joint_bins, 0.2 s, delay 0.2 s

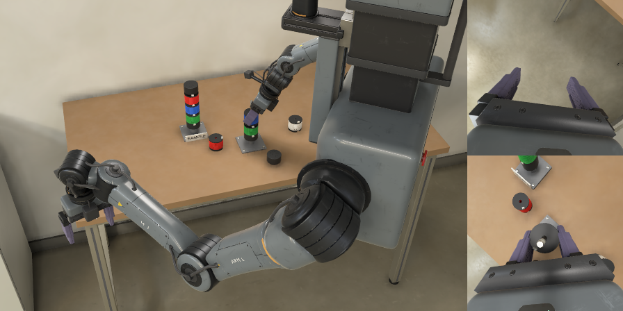R joints 48 75 -87 73 -24 1 -91, 476 -608 944, 45 0 -89, -1 -100 0, 49. L joints 38 -4 -17 72 30 -108 133, 620 139 1094, 6 -5 -100, -56 -83 0, 94. Torso joints 614. Base. Camera -82 923 2198, 28 -70 -66, -93 -37 -1

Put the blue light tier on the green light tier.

128 127 128 127 128 128 128 211 128 128 128 128 128 128 128 255 128 128 128 128
